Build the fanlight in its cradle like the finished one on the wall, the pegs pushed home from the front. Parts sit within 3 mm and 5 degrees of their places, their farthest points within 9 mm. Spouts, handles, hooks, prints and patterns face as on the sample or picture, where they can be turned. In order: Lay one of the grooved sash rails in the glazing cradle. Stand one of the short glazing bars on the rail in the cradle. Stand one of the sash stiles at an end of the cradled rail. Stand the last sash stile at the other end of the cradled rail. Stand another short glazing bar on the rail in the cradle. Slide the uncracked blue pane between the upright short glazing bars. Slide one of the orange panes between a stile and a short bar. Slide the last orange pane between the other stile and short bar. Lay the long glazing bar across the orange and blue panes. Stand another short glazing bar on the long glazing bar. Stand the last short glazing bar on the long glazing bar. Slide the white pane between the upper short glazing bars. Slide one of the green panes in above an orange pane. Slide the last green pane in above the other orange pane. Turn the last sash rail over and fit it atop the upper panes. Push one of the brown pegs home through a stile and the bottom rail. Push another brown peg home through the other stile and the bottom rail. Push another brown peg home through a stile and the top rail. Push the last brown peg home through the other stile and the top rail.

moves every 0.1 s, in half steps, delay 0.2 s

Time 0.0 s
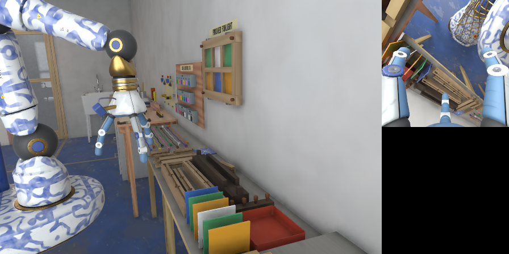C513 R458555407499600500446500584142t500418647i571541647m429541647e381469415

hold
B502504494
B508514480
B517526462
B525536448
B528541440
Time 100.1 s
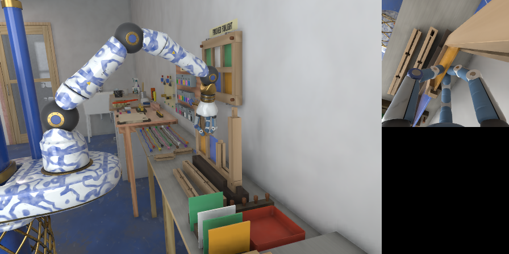C513 R512576518492597523596501529007t500487645i508507645m492507644e451480470

R500496500m498500501
R500482500
R501464496
R508444478498500499500
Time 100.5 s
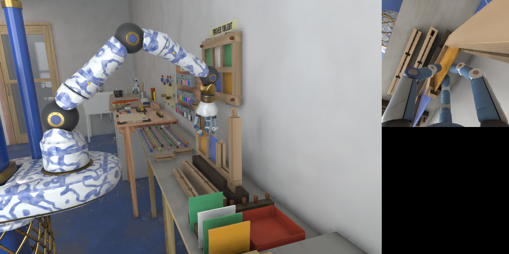C513 R512576518492597523596501529018t500483646i514509646m486509646e451480470

R514430456494500498500
R521424437492500499500
R525426426492500499500
R528430419490502498500
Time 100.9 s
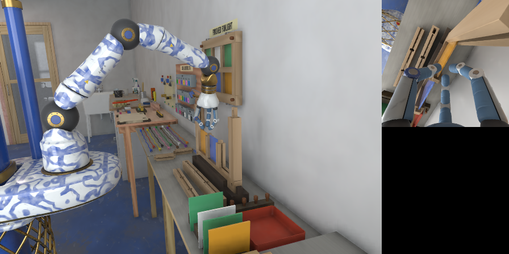C513 R514565514493597521596500529018t500482646i514509646m485509647e448477468

R529432417490502498500
R529436417490500498500
R531442411488500498500
R530452409488500498500
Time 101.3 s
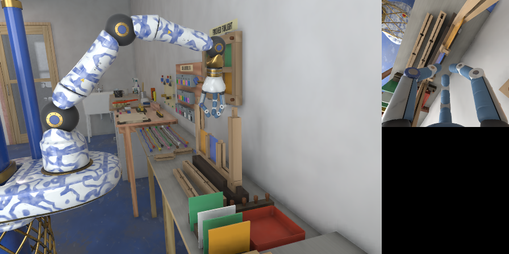C513 R520549498495599515596501528018t500482646i514509646m485509647e446475464

R532460403488502498500
R534470402488502498500
R534478402486502497500
R534486404486500497500
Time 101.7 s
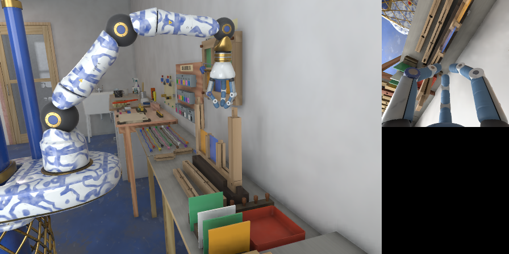C513 R527538475497600507596501527018t500482646i514509646m485509647e450477458

R530490415488500498500
R523494434493502497500
R513498458494500498500
R505498481496500499500
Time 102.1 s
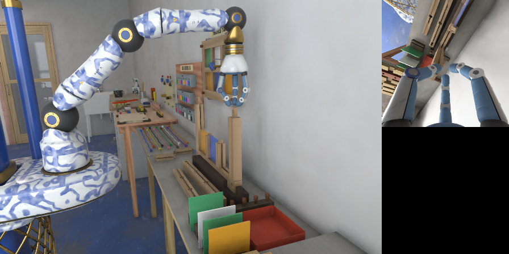C513 R534535458498600499596502527018t500482646i514509646m485509647e454481455

hold
hold
hold
R500500500t500489500i504501500m497502500
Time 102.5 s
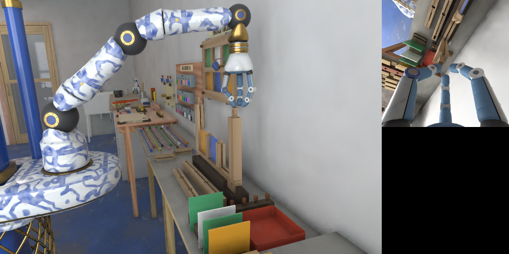C513 R536534452499600497596501526018t500482646i514509646m485509647e455483453

Rt500483500
Rt500482500
Rt500483500
Rm499500500
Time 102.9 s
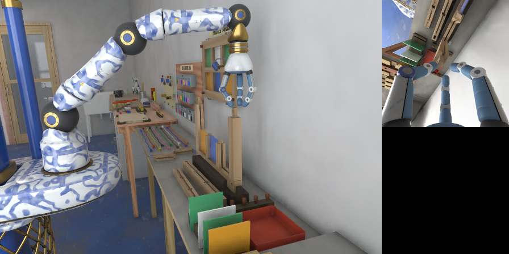C513 R536535452500600496596501526032t500468647i518510646m483510647e455483453

hold
hold
hold
hold
R500514500
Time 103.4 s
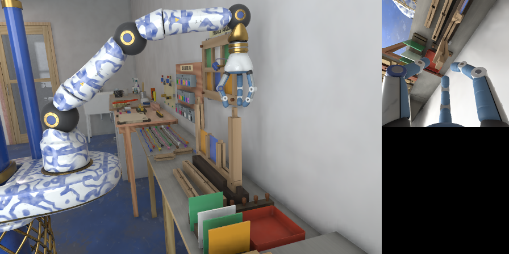C513 R536535452500600496596501526040t500457647i518510646m482510647e455483453

R500530500
R500542500
R500546500
R500542500
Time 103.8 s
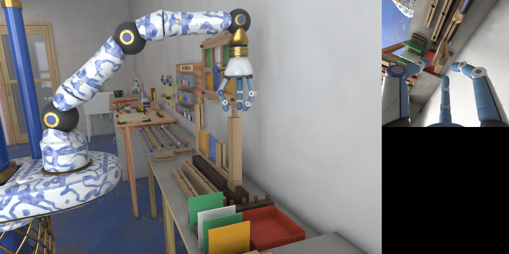C513 R536539452499600496596502526040t500457647i518510646m482510647e455482453

R500532500
R498516499
hold
hold
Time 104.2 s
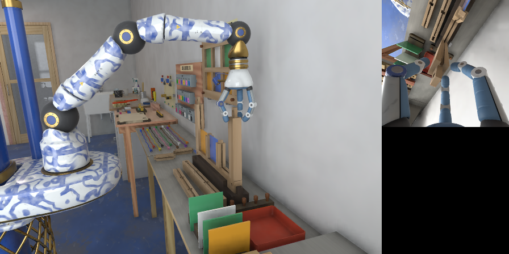C513 R536547452499600496596502526041t500457647i518510646m482510647e455482453

hold
Rt500503500i498499500m502499500
R500500500t500505500i496498500m504498500
hold
Rt500505500i496498500m504497500
Rt500505500i496498500m504497500
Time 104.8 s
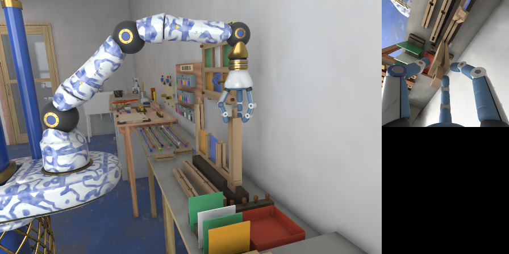C513 R536547452500600496596501526035t500460647i516509646m484509647e454482453

Rt500505500i496498500m504497500
Rt500502500i496498500m505497500
Rt500499500i501500500m505497500
Ri501500500m506497499
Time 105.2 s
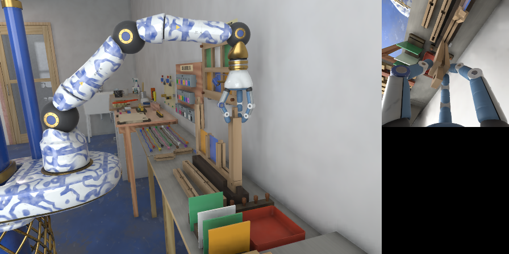C513 R536547452500600496596501526027t500464647i512507647m487507647e454482453

Rm507496499
Rt500501500m506496499
Rt500513497i485492492m515491490
Rt500526491i473484480m527484477
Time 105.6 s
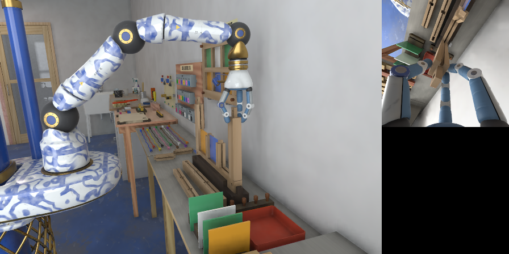C513 R536547452500600496596501526025t500462647i513507647m492505648e454482453

Rt500535485i466481469m534479464
Rt500533485i470482472m532479466
Rt500533485i470482472
hold
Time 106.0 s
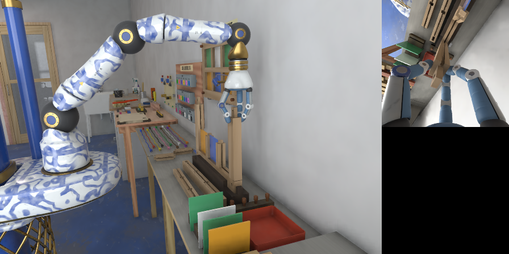C513 R536547452499600496596502526016t500466646i506505644m496505646e454482453

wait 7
R502496501
hold
hold
hold
R501504498
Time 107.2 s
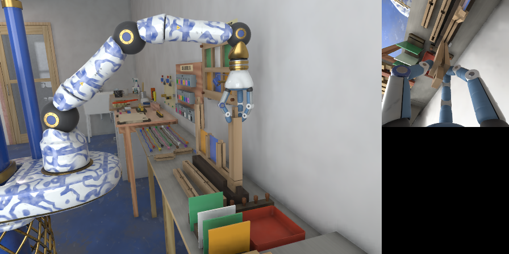C513 R536547452499600496596502526016t500466646i506505644m496505646e455482453

R502510494
R503514493
R505516493
R505512498
R506506500
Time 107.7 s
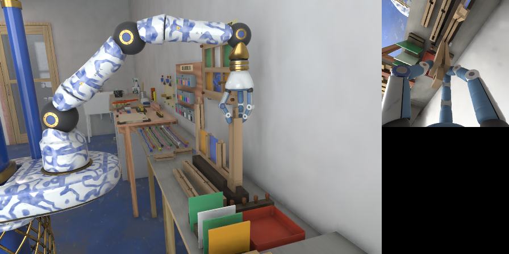C513 R536548451500600496596501526016t500466646i506505644m496505646e455482453

hold
hold
hold
Rt500490500i503500500m502498496
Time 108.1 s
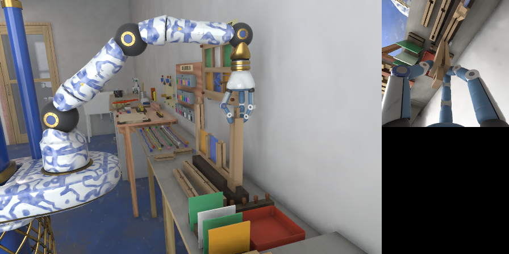C513 R537548451499600496596502526016t500466646i506505644m496505646e456483453

Rt500481499i512505503m492505500
Rt500478499m492505500
Rt500484499m490507502
Rt500502501i504503501m490504502
Rt500510501
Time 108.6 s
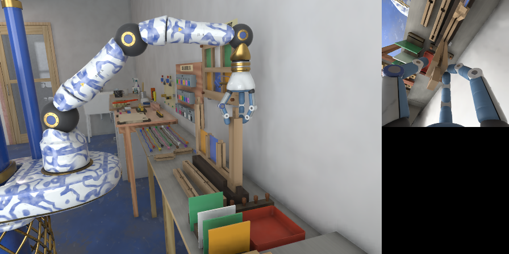C513 R537549451499600496596502526039t500447645i516508646m491508645e456483453

Rt500511501
Rm498500500
Rt500503501
hold
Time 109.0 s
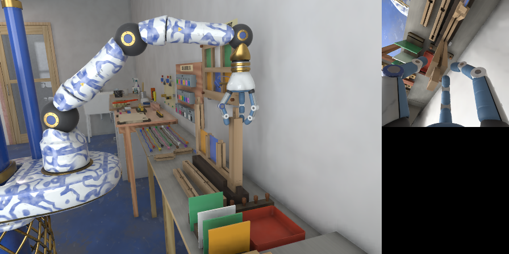C513 R537548451499600496596501526042t500454646i518510647m483511647e456483453

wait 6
R500502500
hold
R500500500
hold
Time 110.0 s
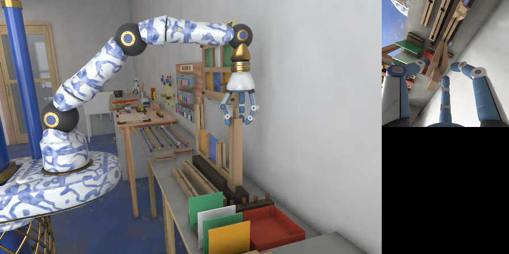C513 R537549451500600496596501526041t500457647i518510647m482511647e456483453

R500488500
R500472500
R498448499
R497426497499502502500
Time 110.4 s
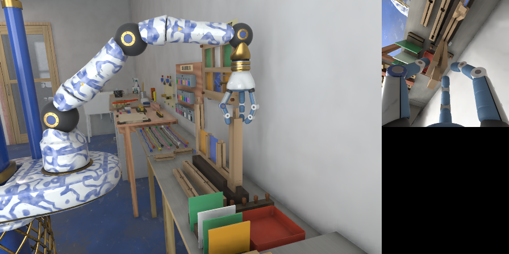C513 R537547451499600496596501526041t500457647i518510647m482511647e456483453

R493428489499512502500
R489454479499528504500
R483476470499536504500
R483486466499540504500
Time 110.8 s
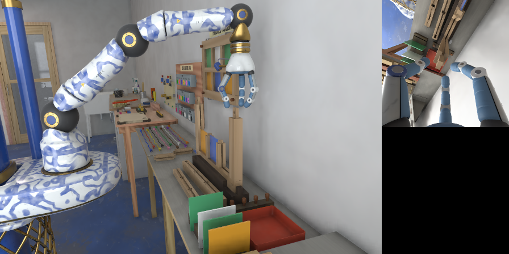C513 R536534449499600496598502520041t500457647i518510647m482511646e457484453

R482488461498540506500
R484494458498540506500
R484500456496540505500
R483502453496540505500
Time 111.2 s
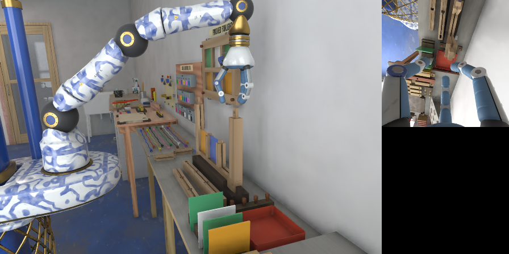C513 R532531441494600496599506487041t500457647i518510647m482511646e457484450

R484508445496540505500
R487516438497538503500
R486528429497538503500
R486540422496538505500
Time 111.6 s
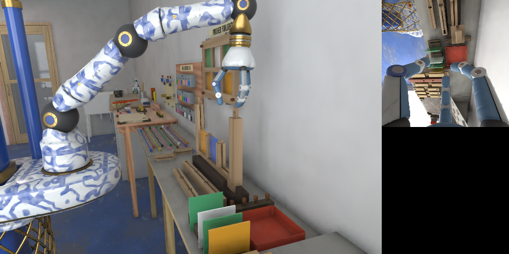C513 R529532429489599495591508459041t500457647i518510647m482511646e457485446

R489554415493540506500
R489568415493540506500
R489578421494536504500
R488584423492534504500
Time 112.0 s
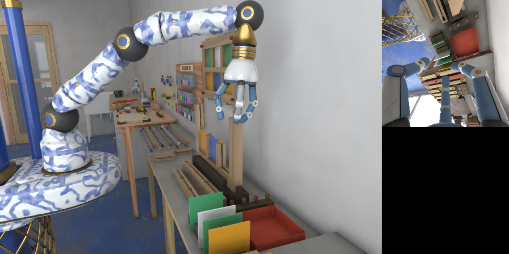C513 R526543412484599496575509434041t500457647i518510647m482511646e459489439

R487590427492534504500
R487592433494532504500
R486594435492532504500
R488594436492532504500
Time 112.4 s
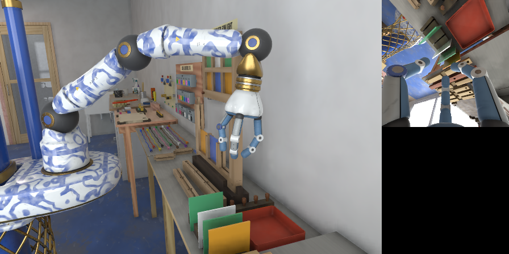C513 R524560398480598496558508419041t500457647i518510647m482511646e461494434

R488594440492530504500
R488588446493526502500
R488574457495522502500
R492550469497516501500
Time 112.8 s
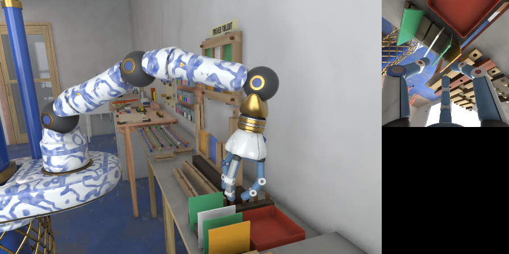C513 R521582384476597496536505407041t500457647i518510647m482511646e465508425

R496530482497508501500
R498512493498502499500
R500502500
hold
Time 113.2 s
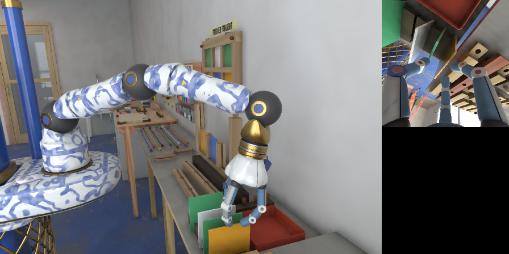C513 R520590379475597496529504404041t500457647i518510647m482511646e467514422

hold
Rt500519500i499499500m501499500
Rt500518501
Rt500518500
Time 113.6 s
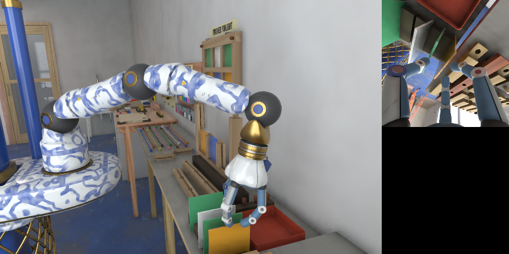C513 R520590379475597496529503404038t500460647i518510647m482511646e466513423

Rt500511499m501499500
hold
hold
hold
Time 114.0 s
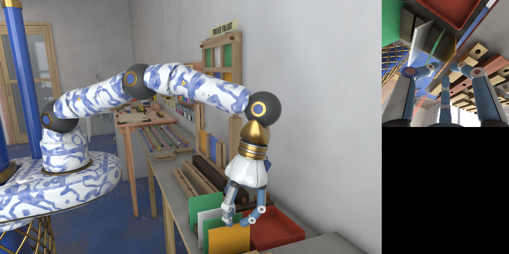C513 R520590379475597496529503404024t500479647i517510646m483510646e466513423

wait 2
R500510500
R500522500
R500526500500502500500
R500522500
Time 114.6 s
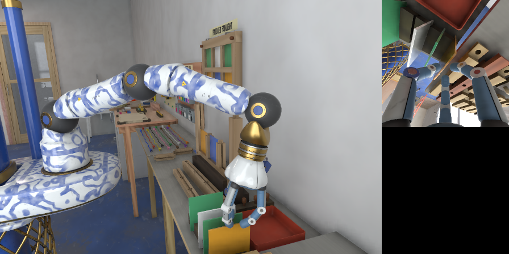C513 R520592379475597496529504404023t500481647i517510646m483510646e467514422

hold
R500504500
R500500500
hold
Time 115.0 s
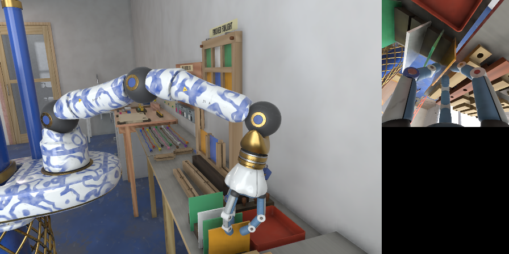C513 R520595379475597496528503404023t500481647i517510646m483510646e467516422

Rt500503500i498499500m502499500
R499500502t500505500i496498500m504498500
Rt500505500i496498500
Rt500505500i496498500m504497500
R499498502t500505500i496498500m504497500
Rt500505500i496498500m504497500
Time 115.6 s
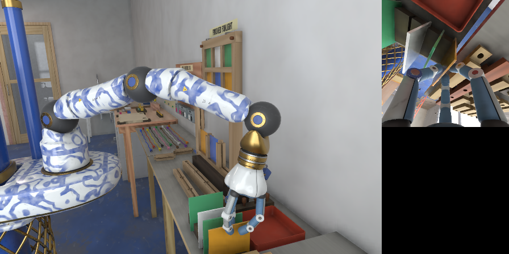C513 R519595380475597496528503404014t500486647i513508647m487508647e467515422

Rt500505500i496497500m505497500
R500500500t500500499i495497500m500500499
Ri495497499m500500499
Ri494496499
Rt500507497i492495495m508495496
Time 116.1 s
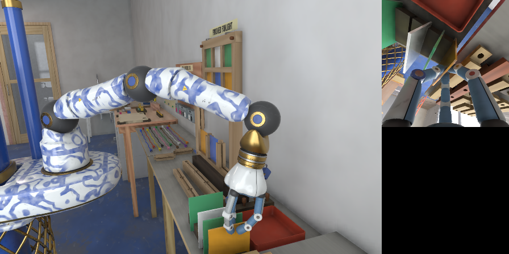C513 R519595380475597496528503404008t500489648i511506648m489506648e467515423

Rt500520490i479487484m522487486
Rt500529481i469481470m532481473
Rt500531478i467479466m532481469
Rm530481471
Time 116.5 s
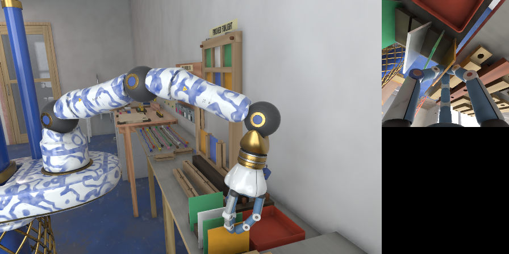C513 R519595380475597496528503404002t500489646i506505646m493505645e467515423

R500496500t500529479i469479468
R500480500m529480471
R499460502
R500436504498498499500
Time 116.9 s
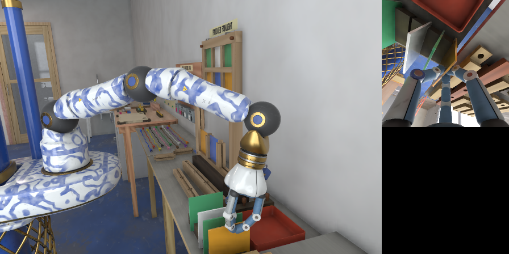C513 R519594380475597496528504404000t500491646i505505646m495505644e467514423

R500414511499496497500
R501400522500492496500
R499396532500490496500
R499392538498488495500
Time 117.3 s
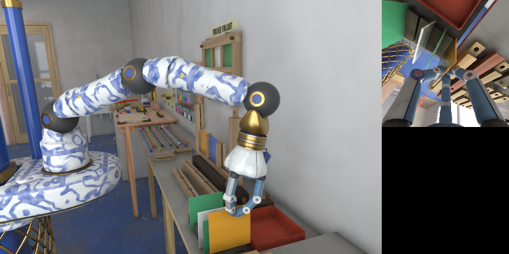C513 R520582381476597495530502405000t500491646i505505646m495505644e465508424

R500390540498486493500
R499394542498484493500
R499398542498484493500i470478468m529479471
R498396544498484493500
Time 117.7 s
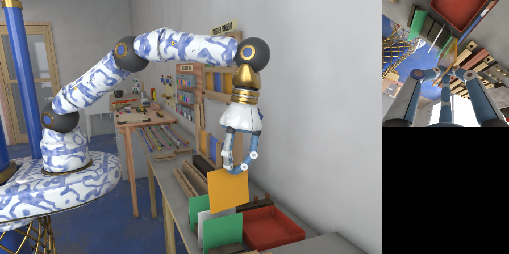C513 R520557389482598492540499408000t500491646i505505646m495505644e458490433

R498396546498482493500
R494396549498480493500
R494400551498480493500
R492404555496478492500
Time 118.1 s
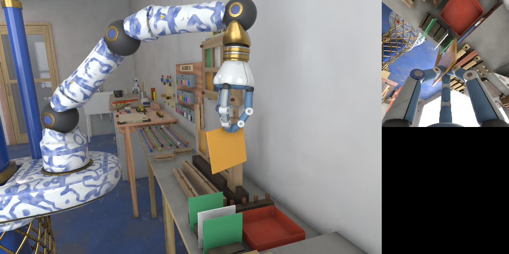C513 R520538397488599489549496413000t500491646i505504645m495505644e453483437

R492406561496476492500i470477469m528479471
R488418568496472494500
R484434573496466494500
R480468578495464496500
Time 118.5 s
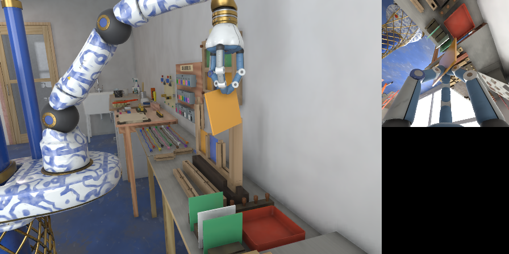C513 R518515411498599485564490424000t500491646i505504646m495505644e444473445

R478498577494464498500
R483516575495462502500
R491520571494462504500
R503518567496462505500
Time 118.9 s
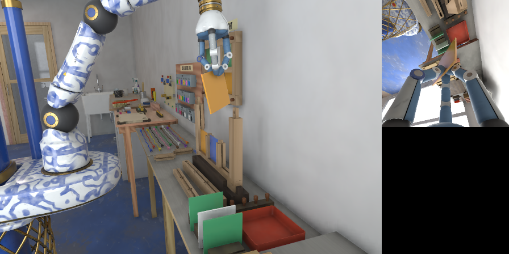C513 R514510427505598481582485444000t500491646i505504646m495504644e432464453

R510514566496462505500
R515508563495462507500i471477470m527479472
R519504563497462507500
R524502562497462507500
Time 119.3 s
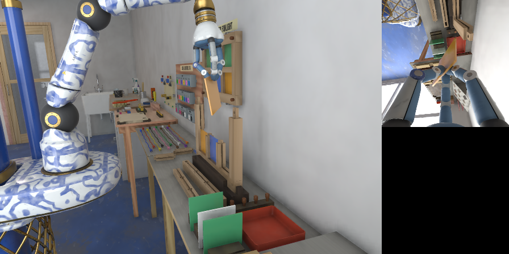C513 R514513439507598479593487467000t500491646i505504646m495504644e429463456

R526502561497464509500
R529498560495464509500
R531496559497464509500
R533496555497464509500
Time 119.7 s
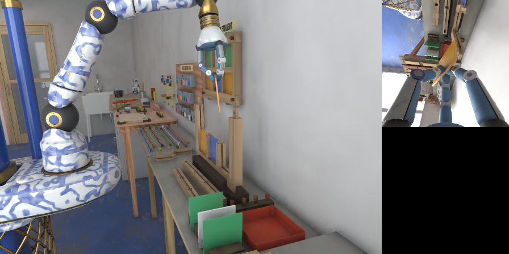C513 R520514454506597478600493498000t500491646i505504646m495504644e437468461

R532500552497466509500
R525512541495474507500
R516524525499484504500
R507522511499492502500t501530478i472476470
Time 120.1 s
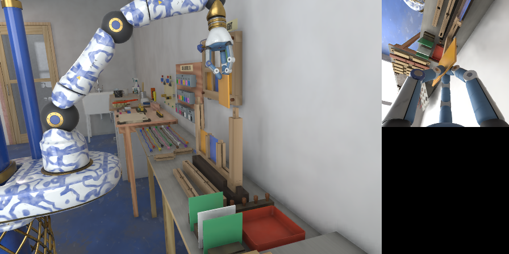C513 R526514465506597477598499521000t500491646i505504646m495504644e445474464

R501510503
Rm526478473
hold
hold
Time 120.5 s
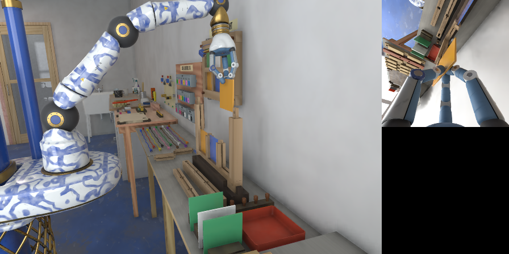C513 R528518468505597476596502528000t500491646i505504646m495504644e447476466

R500508500499500497500
R500514500
R500514500
R501514498t501530478i473476471
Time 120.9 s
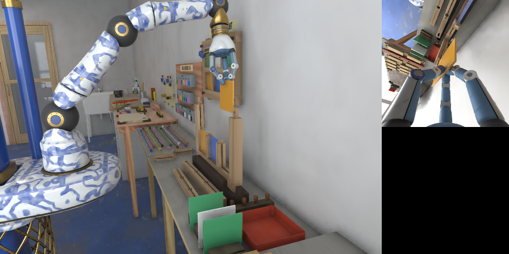C513 R528519468506597475596501528000t500491646i505504646m495504644e446475466

R500514500
R498512499
hold
R500502500
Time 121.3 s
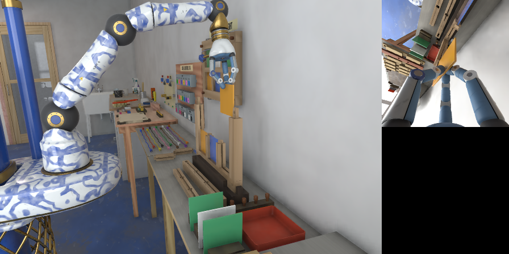C513 R528522468506597475596501528000t500491646i505504646m495504644e445474466

hold
hold
R500516500t501530478i473476472m525478474
R500536500
R500556500
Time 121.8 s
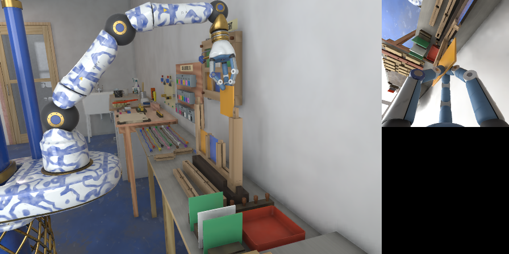C513 R528524468506597475596501528000t500491646i505504646m495504644e445474466

R500570500
R500576500e501500492
R500572500
R500556500
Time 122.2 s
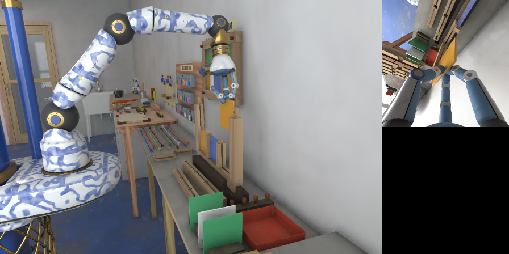C513 R528536468506597475596501528000t500491646i505504646m495504644e444474466

R500542500
R500528500
R500520500
R500516500t501530477i474475472m524478474
